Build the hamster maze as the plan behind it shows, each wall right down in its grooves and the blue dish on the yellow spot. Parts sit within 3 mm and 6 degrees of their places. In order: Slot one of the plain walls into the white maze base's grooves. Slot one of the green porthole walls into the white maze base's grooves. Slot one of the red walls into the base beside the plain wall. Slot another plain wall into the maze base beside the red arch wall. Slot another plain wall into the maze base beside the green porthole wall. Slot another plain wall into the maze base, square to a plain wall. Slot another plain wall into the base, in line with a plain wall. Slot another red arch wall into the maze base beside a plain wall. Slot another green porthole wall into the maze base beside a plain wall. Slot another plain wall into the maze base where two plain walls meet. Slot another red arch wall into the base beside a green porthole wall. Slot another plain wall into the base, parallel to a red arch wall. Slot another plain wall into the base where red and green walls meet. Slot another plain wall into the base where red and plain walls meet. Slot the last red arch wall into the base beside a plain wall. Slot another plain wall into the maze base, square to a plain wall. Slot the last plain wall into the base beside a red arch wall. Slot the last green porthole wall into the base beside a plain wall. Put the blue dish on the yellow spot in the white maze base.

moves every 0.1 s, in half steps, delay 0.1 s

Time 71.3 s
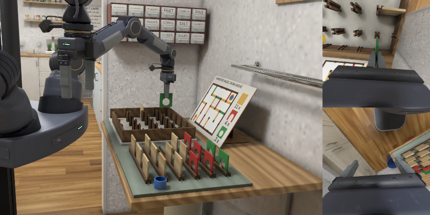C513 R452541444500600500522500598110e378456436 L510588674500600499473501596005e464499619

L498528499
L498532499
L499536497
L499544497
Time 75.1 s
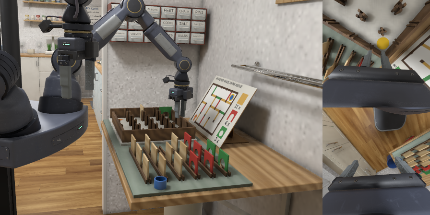C513 R452541443500600500522500598110e378456436 L526594595500600500575500566027e470480591

L518500399500538500500
L517504403500536500500
L516512410500534500500
L513528426500534500500
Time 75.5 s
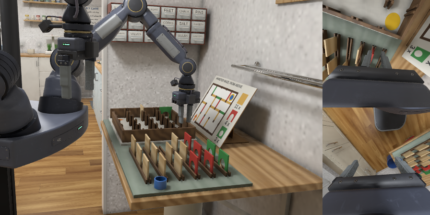C513 R452541443500600500522500598110e378456436 L529595575500600500590500543027e474482583

L509542450500530500500
L505552473498518499500
L501552491
L499536502
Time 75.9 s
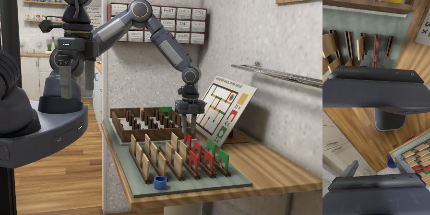C513 R452541443500600500522500598110e378456436 L531605565500600500596500527027e480489580

L496518502
L497506501
hold
hold
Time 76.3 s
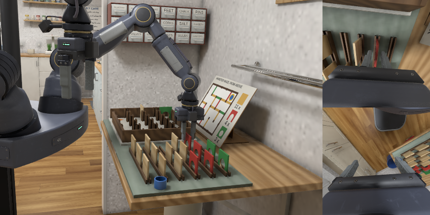C513 R452541443500600500522500598110e378456436 L531608565500600500596500527027e481490580

L499498502500500500473
hold
hold
L498498499
hold
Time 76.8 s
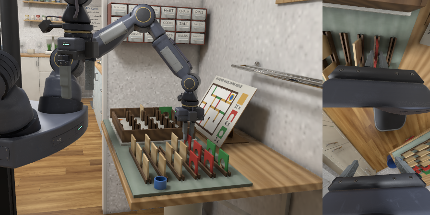C513 R452541443500600500522500598110e378456436 L531608565500600500596500527006e481490580

hold
hold
L497486501
L497470501
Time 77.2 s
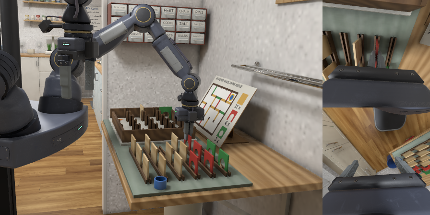C513 R452541443500600500522500598110e378456436 L531608565500600500596500527005e481490580

L496442502500492500500
L492414509500478500500
L481400528500468500500
L468408551500464500500
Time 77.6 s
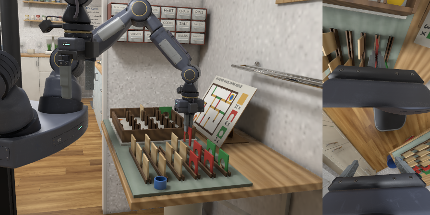C513 R452541443500600500522500598110e378456436 L530594567500600500593500537005e473480581

L453432572500462500500
L444460588500460500500
L439482596499460502500
L437494600501460503500
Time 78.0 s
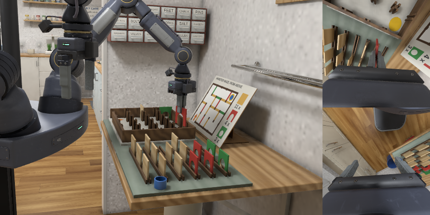C513 R452541443500600500522500598110e378456436 L521582583501600500579500561005e461471588

L438500598502460501500
L438500598500460500500
L437498600500460500500
L438498598500462500500
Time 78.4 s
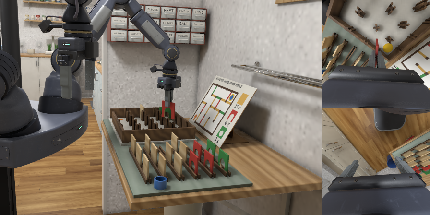C513 R452541443500600500522500598110e378456436 L506582606500600499555500583005e452468595

L436500597500460500500
L438498598500460500500
L437498600502460501500
L438498598502460501500
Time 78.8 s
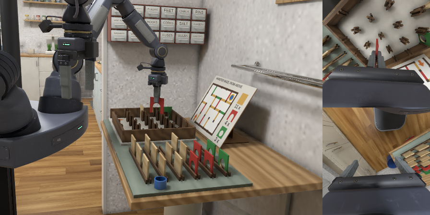C513 R452541444500600500522500598110e378456436 L495582625500600499532501595005e447467600

L438498598500460500500
L439498596500462500500
L437500595500462500500
L436500597502460501500
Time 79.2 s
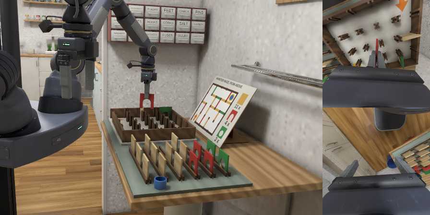C513 R452541444500600500522500598110e378456436 L483582645500600499504501600005e444469605

L444504583502462501500
L457508565501462498500
L473510542501472498500
L487512518500486500500
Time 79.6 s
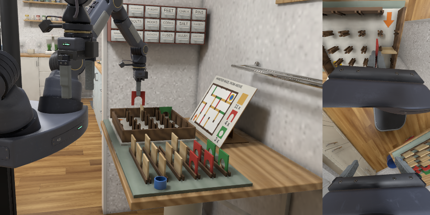C513 R452541444500600500522500598110e378456436 L472584662500600500476500597005e444473611

L497512501
L499508497
hold
hold
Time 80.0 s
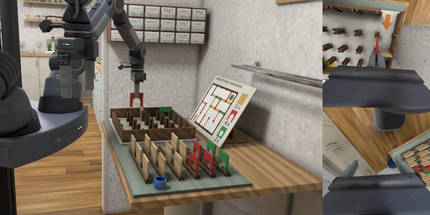C513 R452541444500600500522500598110e378456436 L472586663500600499473500596005e445475612

hold
L498502499
L498510499
L498518499
L498524499
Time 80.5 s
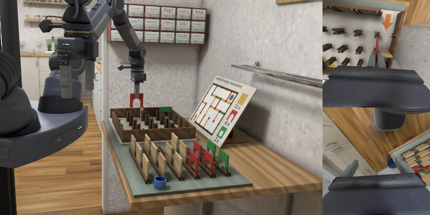C513 R452541444500600500522500598110e378456436 L472588663500600499473501596005e446476612

L497532498
L497536498
L498542499
L498548499
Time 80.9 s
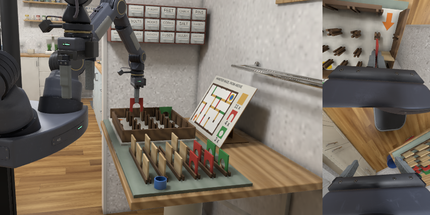C513 R452541444500600500522500598110e378456436 L472595663500600499473501596005e449480615

L498546499
L498538499
L498526499
L498514499500500500514
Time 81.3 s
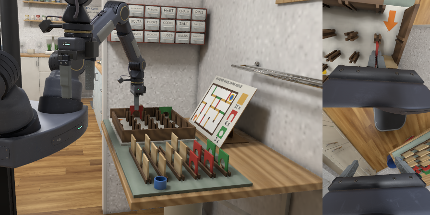C513 R452541444500600500522500598110e378456436 L472604663500600499473501596005e451485619

L498504499
hold
hold
hold
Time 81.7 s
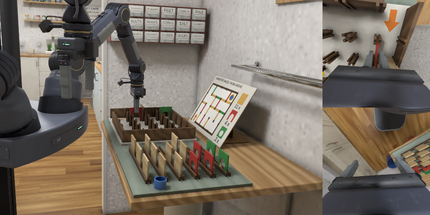C513 R452541444500600500522500598110e378456436 L472606663500600499473501596019e451486619

hold
L498496499501500498508
L498486499
L498472499
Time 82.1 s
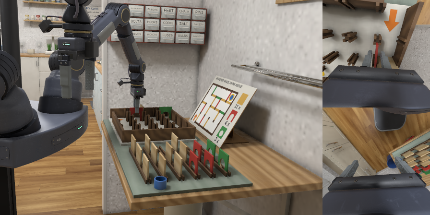C513 R452541444500600500522500598110e378456436 L472605663500600500473500596027e451485619

L499458495500506500500
L497450485500512500500
L499456462500520500500
L501470431500528500500
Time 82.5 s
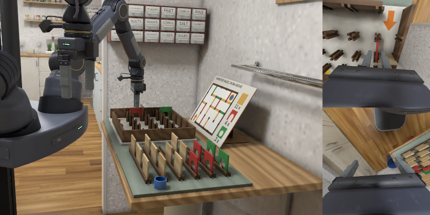C513 R452541444500600500522500598110e378456436 L472597661501600500479500598027e448478614

L504484410500534500500
L505492401500536500500
L504498398500538500500
L503498400500538500500
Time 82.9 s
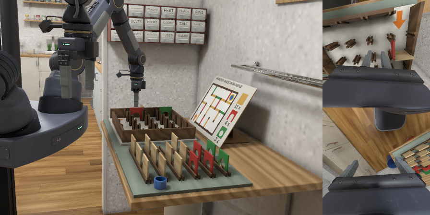C513 R452541444500600500522500598110e378456436 L473594642500600500503500600027e445470607

L503498397499538502500
L505498396499538502500
L505500396500540500500
L504498398500538500500
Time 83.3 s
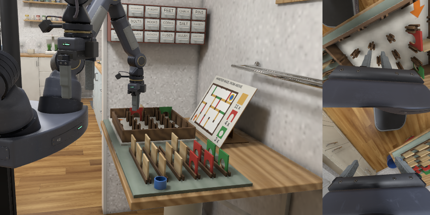C513 R452541443500600500522500598110e378456436 L474594621500600500531500595027e443466600

L503498400500538500500
L504498398498540499500
L503500397498540499500
L504498398500540500500
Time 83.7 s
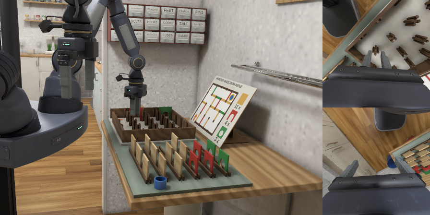C513 R452541443500600500522500598110e378456436 L475594600500600500557500582027e445463593

L504498398500540500500
L505498396498540499500
L503500397497538501500
L504500398499536502500
